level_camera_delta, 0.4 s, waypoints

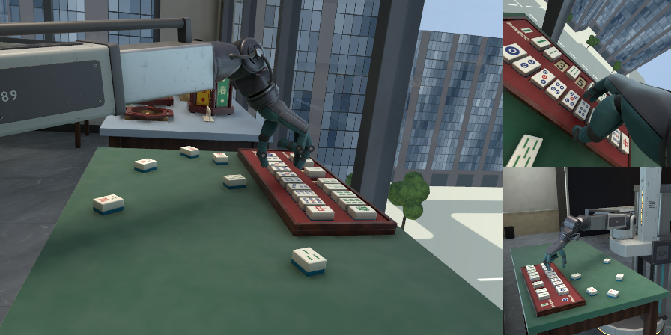R 85 236 865, -1 100 -1, 96 1 28, 59, tips 15 10 122, 24 84 123, 6 84 123, -8 30 73, -18 31 65. Base. Camera 306, 2 28 96, 100 -9 0

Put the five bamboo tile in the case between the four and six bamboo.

R414507514501479500499t500500500i500500500m500500500r500501504l499501505 B500500500
